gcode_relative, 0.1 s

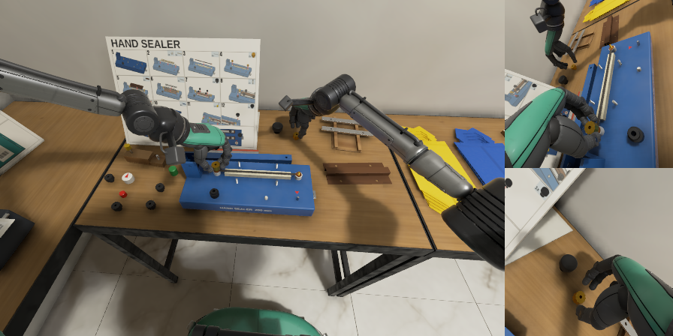R 667 -92 41, 1 0 -100, 96 26 1, 33, tips 15 23 124, 24 71 125, 6 71 125, -10 40 66, -21 39 59. L 477 128 80, 0 1 -100, -60 80 1, 15, tips 16 -31 124, 24 -61 125, 6 -61 125, -10 -40 59, -21 -40 54. Base. Head 4 43. Camera 150 6 495, 61 6 -79, 8 -100 -1

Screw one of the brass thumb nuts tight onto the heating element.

T1 G91 G1 X0.0 Y0.0 Z0.0 A0.0 B0.0 C0.0 S33.3
T2 G91 G1 X0.1 Y0.5 Z-0.1 A0.0 B-0.1 C-2.9 S0.2
